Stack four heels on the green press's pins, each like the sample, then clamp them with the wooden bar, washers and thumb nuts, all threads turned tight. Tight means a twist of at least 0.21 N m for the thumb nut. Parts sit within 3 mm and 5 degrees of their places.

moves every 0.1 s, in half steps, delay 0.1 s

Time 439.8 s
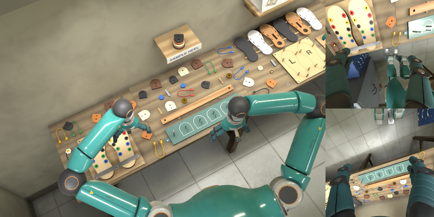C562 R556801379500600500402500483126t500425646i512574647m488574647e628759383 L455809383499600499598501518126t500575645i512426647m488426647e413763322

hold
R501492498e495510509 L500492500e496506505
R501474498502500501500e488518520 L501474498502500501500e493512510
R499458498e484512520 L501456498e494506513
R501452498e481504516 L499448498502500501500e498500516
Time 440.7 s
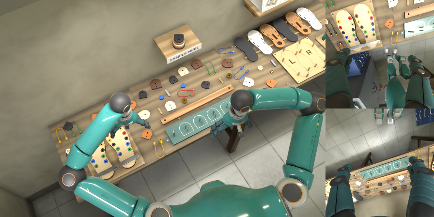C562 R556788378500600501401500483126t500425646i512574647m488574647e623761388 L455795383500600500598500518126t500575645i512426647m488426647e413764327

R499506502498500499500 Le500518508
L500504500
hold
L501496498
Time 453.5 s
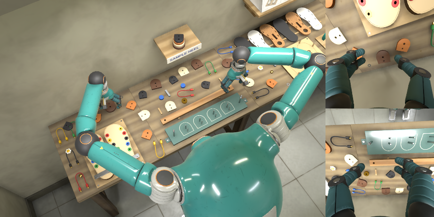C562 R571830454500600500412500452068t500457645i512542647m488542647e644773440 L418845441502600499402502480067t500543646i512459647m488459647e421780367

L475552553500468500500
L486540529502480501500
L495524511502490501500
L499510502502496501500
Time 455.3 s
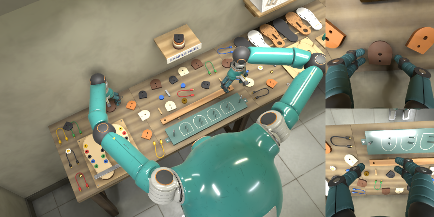C562 R571830454500600500412500452068t500457645i512542647m488542647e644773440 L415865449501600500407501464064t500541646i512460647m488460647e430792377

Lt500495500i500505500m500505500
Lt500495500i500505500m500505500
Lt500495500i500505500m500505500
Lt500500499i500501500m500505500
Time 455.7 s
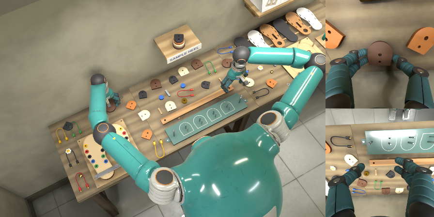C562 R571830454500600500412500452068t500457645i512542647m488542647e644773440 L415865449501600500407501464054t500537646i512465647m488466647e430792377

Lt500498500i500501500m500501500
L500492500t500494499i500504499m500503499
L503482499500504500500t500489498i500507499m500505499
L517466496500526500500t500488498i500508499m500507499
L536456492500548500500i500508499m500508499
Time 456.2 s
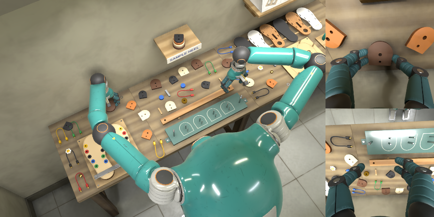C562 R571830454500600500412500452068t500457645i512542647m488542647e644773440 L416863449501600500405501468053t500536645i512466647m488467647e428790376

L558460488500562500500i500509498
L579470482500570500500
L590480479500572500500
L595482478500570500500
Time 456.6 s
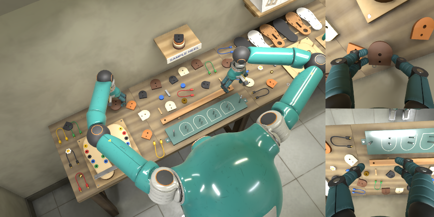C562 R571830454500600500412500452068t500457645i512542647m488542647e644773440 L430855446501600500401501515052t500535645i512466646m488467647e424785372

L601486477500568500500
L601486477500566500500
L601488477500566500500e510486511
L602490475500566500500
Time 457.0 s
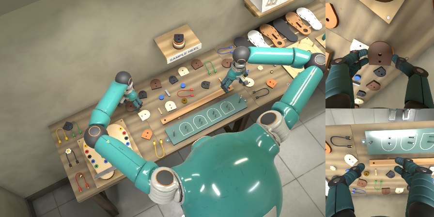C562 R571830454500600500412500452068t500457645i512542647m488542647e644773440 L452851441501600500422500563052t500535645i512466646m488467647e425782372

L603490476498564499500
L604492475497564501500
L602488475500564500500
L602490475498564499500
